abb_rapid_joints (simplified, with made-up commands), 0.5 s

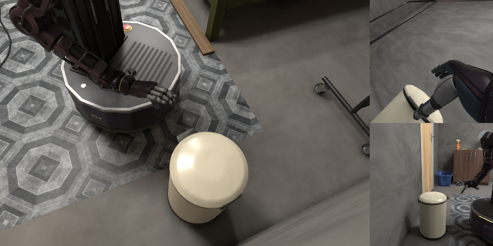R joints -42 13 2 101 18 33 -10, 300 -230 426, 82 -8 -56, 57 4 82, 81, tips 13 -10 103, 18 89 104, 3 89 105, -11 90 102, -24 88 86. Torso joints 335. Camera 481 -662 1137, -11 47 -87, 93 37 8
MoveAbsJ [-41.9,12.6,1.6,101.3,18.3,33.3,-9.7], v10, fine, tool0;
g_MoveTo 80.6;
Set_thumb [12.6,-10.5,103.0];
Set_index [17.7,89.0,104.3];
Set_middle [2.9,89.4,105.1];
Set_ring [-10.7,90.2,102.1];
Set_little [-23.8,88.2,85.5];
Set_torso [335.5];

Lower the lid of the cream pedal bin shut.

MoveAbsJ [-42.0,12.6,1.6,101.5,18.2,33.4,-9.7], v10, fine, tool0;
Set_thumb [12.6,-10.4,103.1];
Set_index [17.6,89.0,104.3];
Set_middle [3.0,88.9,104.7];
Set_ring [-10.7,89.5,102.4];
Set_little [-23.8,88.4,85.5];
